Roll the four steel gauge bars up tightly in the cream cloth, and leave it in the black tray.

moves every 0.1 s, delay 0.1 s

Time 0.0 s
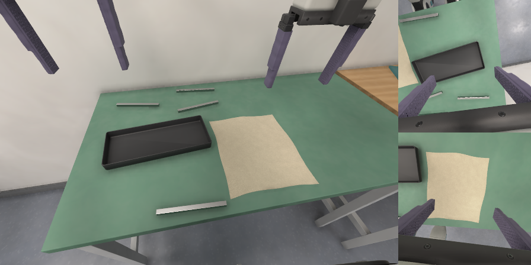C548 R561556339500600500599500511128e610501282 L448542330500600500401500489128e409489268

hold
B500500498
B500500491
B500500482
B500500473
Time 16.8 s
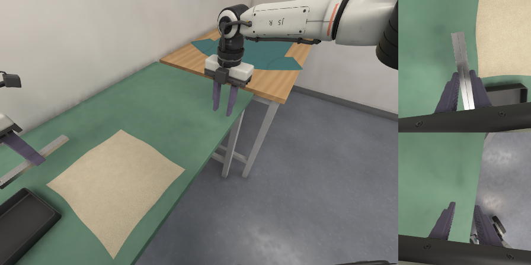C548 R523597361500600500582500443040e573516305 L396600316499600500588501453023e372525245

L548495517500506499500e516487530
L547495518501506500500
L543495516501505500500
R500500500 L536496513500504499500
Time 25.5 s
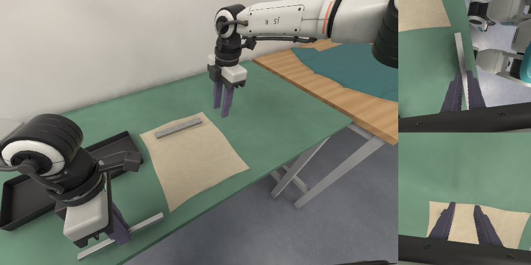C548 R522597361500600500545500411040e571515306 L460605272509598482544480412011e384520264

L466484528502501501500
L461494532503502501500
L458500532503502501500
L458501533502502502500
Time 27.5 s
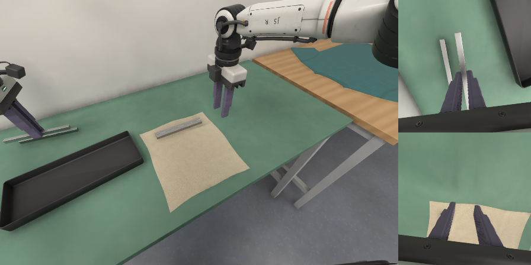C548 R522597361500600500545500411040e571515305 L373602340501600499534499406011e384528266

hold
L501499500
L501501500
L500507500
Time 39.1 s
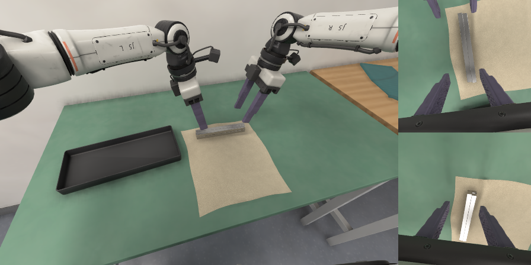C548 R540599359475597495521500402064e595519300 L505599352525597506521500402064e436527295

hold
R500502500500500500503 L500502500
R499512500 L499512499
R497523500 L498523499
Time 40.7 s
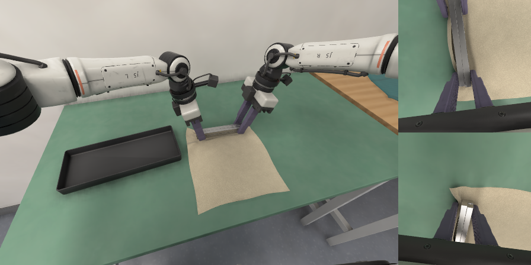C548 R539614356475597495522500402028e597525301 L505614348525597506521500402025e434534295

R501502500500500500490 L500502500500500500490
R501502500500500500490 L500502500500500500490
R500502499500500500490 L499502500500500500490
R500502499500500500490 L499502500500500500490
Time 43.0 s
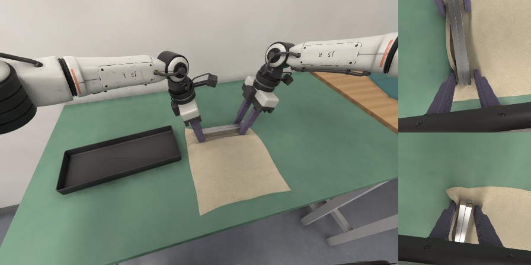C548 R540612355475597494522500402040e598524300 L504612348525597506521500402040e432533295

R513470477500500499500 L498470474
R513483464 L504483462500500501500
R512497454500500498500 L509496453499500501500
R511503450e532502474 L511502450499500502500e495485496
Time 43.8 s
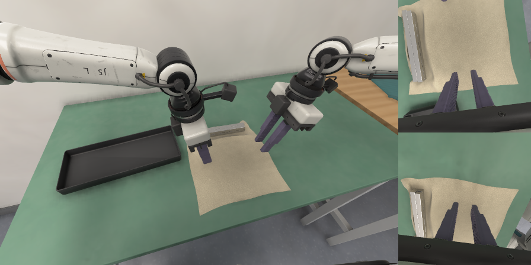C548 R551601321478598496521501402028e625520276 L510601312521598505522501402028e425516290

R511502450499500498500 L511502450
R510502455499500498500 L511502455499500501500
R508502462 L509502462499500501500
R505502477 L505501478
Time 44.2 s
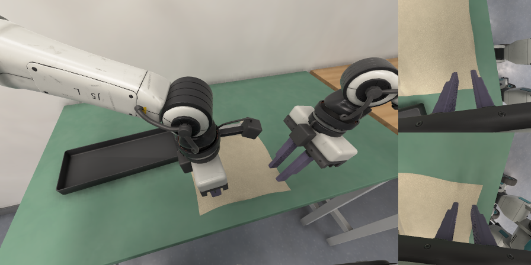C548 R556602300481598497521501402028e634526263 L514602291519598505522501402028e431512290

L502501493
hold
hold
R501508501 L498508500
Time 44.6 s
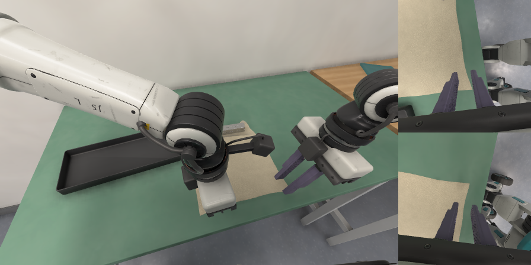C548 R557603296481598496521501402028e634527262 L515603287519598505522500402028e432512290

R502517503 L497517500
R501520503 L498520500
R500519502e498508505 L500519500
R498517501e498509506 L501517500e506507503
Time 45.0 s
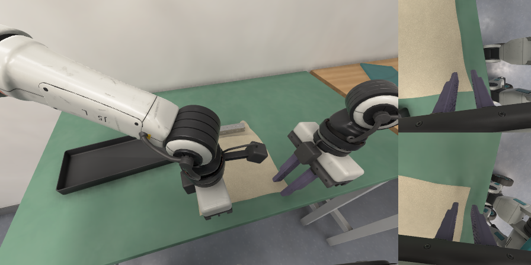C548 R557608297481598496522500402028e634528263 L514609287519598504522500402028e432515291

R498514500 L502514500e508504502
R498508500 L502508501
R499503500500500500472 L501502501500500500472
R499503504 L499503505
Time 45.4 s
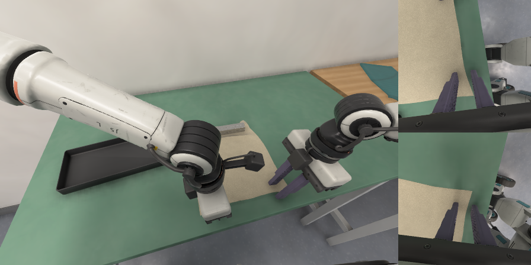C548 R556614298481598497522501402028e633530265 L515614287519598505522501402027e435517293

R498502509 L498503510
R499502509 L497503509
R499503505 L498503506
R500503501
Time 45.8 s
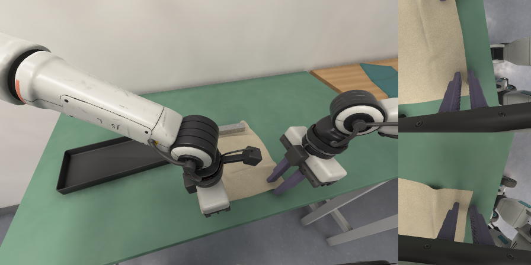C548 R556614301481598497522501402003e632530268 L515614290519598505522501402002e433517292

hold
hold
L499503500
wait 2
R499492508 L497491509
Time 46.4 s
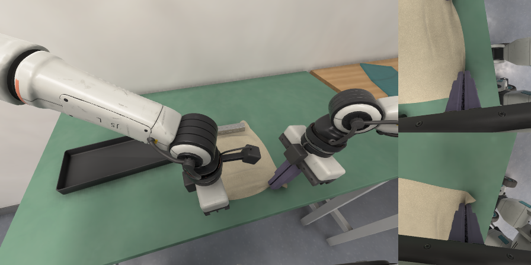C548 R555614301481598496522501402002e632530268 L515614291519598505522500402002e433517293

R497480517 L495479518
R494470525 L494470526
R493466532e486481517 L493466533
R491469539 L491470540
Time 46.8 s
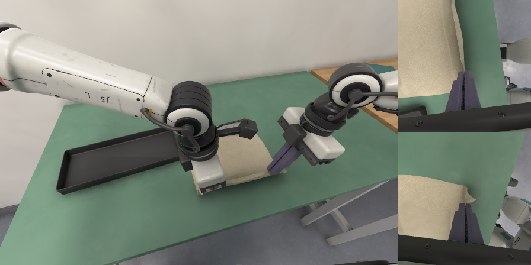C548 R554604309481598496522500402002e630527271 L512604300518598504522500402002e429515291

R490475544 L490476545
R490480545 L490480547
R490482546 L490482547
R490484548503500500500 L490485548502500501500
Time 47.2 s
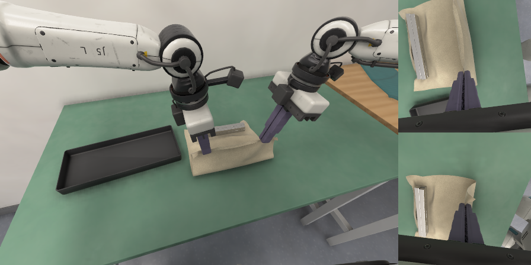C548 R549593329481598495522499402002e620520282 L508593320518598504522500402002e426514290

R490488549504500500500e473492522 L489488550504500501500
R489494551506501501500e474496520 L489493551506500501500
R488499553509501502500e476501518 L489499553508500501500
R489505553511500502500 L488506554511500502500
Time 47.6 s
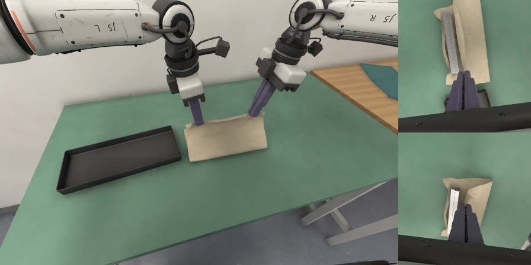C548 R544589354479598503521507403002e605518294 L502589345517598511521507403002e431518292

R490509553513500502500 L488509553513500503500
R490512551513500503500 L488512552513500503500
R490513549513500503500 L490513550513500503500
R492513543512501502500 L491513543512499502500
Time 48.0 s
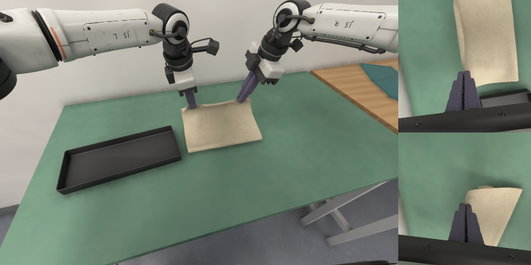C548 R539593376476595520521525406002e596523300 L497594368513595528520525405002e437523294

R493513537510501502500 L492512537510499502500
R494513534509500502500 L493513534509500502500
R494514532509500502500 L493514533509500502500
R494513530509501502500 L493513530508500502500
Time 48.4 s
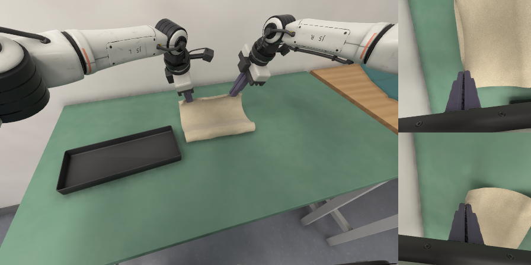C548 R535599391473591532520538410002e589529304 L493599383510591540520538410002e443530295

R494510525507500501500 L494511525507500501500
R496506514504500500500 L496506515
R499502505502500500514 L498501505502500500514
L501499500
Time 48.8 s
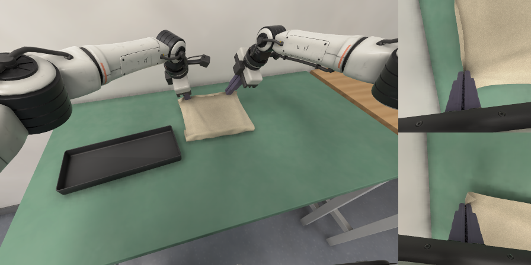C548 R534602398472588538520544412002e585533306 L492602390509588546519544412002e446534296

R502500500
L501501501
hold
hold
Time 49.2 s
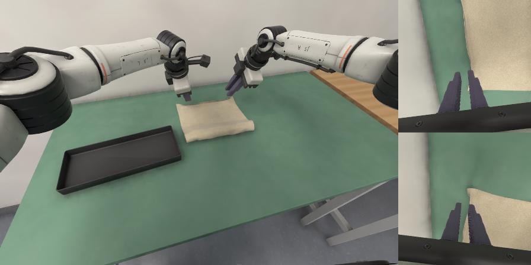C548 R534602399472588538520544412016e586533306 L492602390509588546519544412016e447534296

hold
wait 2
R502499482494500500540 L505498482495500498540
R505497464489500499500e515486494 L511497464489500496500
R506495453486500499500e518484492 L514495454486501495500e484485498
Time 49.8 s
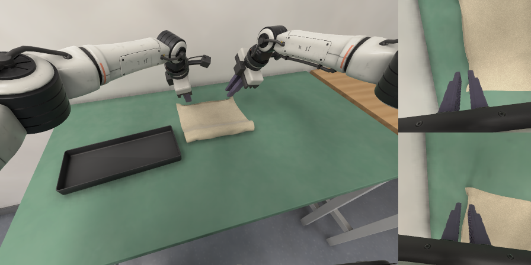C548 R535602393472590533520539410016e589530304 L494602385511590542520539410016e443531295

R507496447483500499500e518487491 L517495448485501494500
R507496444482499499500 L517496445484501494500
R507495445482499499500 L517495446483501494500
R506496451484499499500 L515495452485500495500
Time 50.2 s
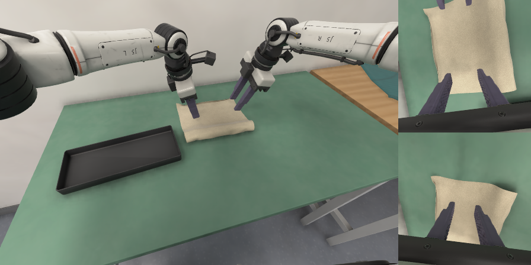C548 R537600373473595514521519404054e596526301 L500600365519595523522519404056e437527295

R505496460487499499500 L512496460487500496500
R503498476492500499500 L507498476492501497500
R501499492496500500500
hold
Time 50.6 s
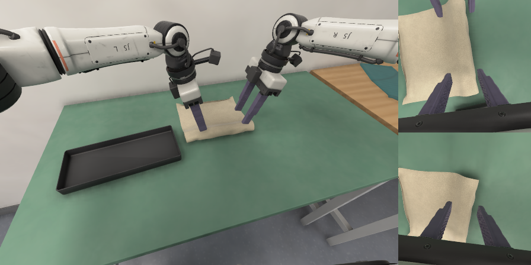C548 R540598356475597496521501402056e601525299 L505598349525597506522501402056e433526294

hold
R499512500500500500497 L501511499500500500497
R500523499500500500497 L501522498500500500497
R501526499 L500525499
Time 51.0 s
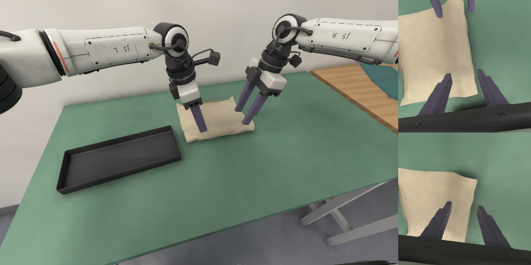C548 R540600356475597495521500402056e600526299 L505600349525597506522500402056e433527294

R500522500 L500522500
R500520500 L500520500
R500518500 L500519500
R500511500 L500511500
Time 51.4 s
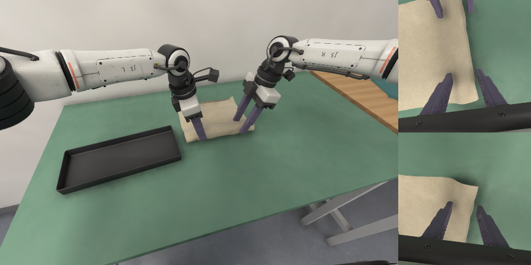C548 R540611356475597494521500402053e600530300 L505611348525597506521500402053e433532295

R500504500501500500460 L500503500500500500460
R500501500500500500460 L499501500500500500460
R500501500500500500490 L499501500500500500468
R499501500500500500490
